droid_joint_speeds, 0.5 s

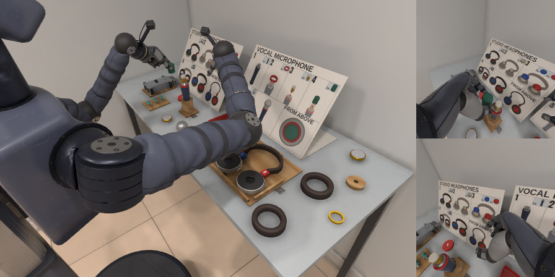R joints 72 15 -57 70 -127 56 -112, 724 28 208, 8 66 -74, 99 -12 0, 29, tips 15 16 124, 15 78 126, 6 44 74, -10 40 66, -22 39 60. L joints 48 22 -23 111 13 -101 87, 635 186 236, 48 -42 -77, -66 -75 0, 12, tips 14 -28 124, 15 -66 125, 6 -45 63, -10 -43 55, -22 -42 51. Torso joints 643. Base. Camera -62 -545 637, 60 50 -62, 58 -81 -9

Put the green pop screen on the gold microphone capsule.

[0.00, 0.00, 0.00, 0.00, 0.00, 0.00, 0.00, 0.69, 0.000, 0.000, 0.000, 0.000, 0.000, 0.000, 0.000, 0.000, 0.000, 0.000, 0.000, 0.000, 0.000, 0.000, 0.000, 0.07, -0.13, -0.10, -0.22, -0.10, 0.13, 0.02, 1.00, 0.000, 0.000, 0.000, 0.000, 0.000, 0.000, 0.000, 0.000, 0.000, 0.000, 0.000, 0.000, 0.000, 0.000, 0.000, 0.000, 0.000, 0.000, 0.000]
